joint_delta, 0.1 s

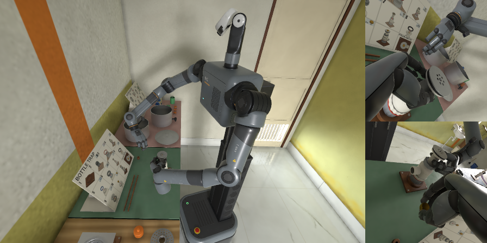R joints 36 51 -64 60 -67 67 63, 474 -229 157, 1 -1 -100, -38 92 -1, 13, tips 16 33 123, 25 63 124, 6 61 124, -14 43 56. L joints 13 19 -41 73 109 -54 -9, 371 -75 164, -63 -76 -16, -78 60 20, 12, tips 15 -26 123, 25 -64 124, 6 -44 64, -13 -42 57. Torso joints 878. Base. Camera 501 663 930, -28 -79 -54, -95 30 4

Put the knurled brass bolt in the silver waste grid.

R552509468581460585466488t504525489i499485495m500489495r500499501 L500499501498501499497488t505470490i498528488m500500500r500500500 B500500500
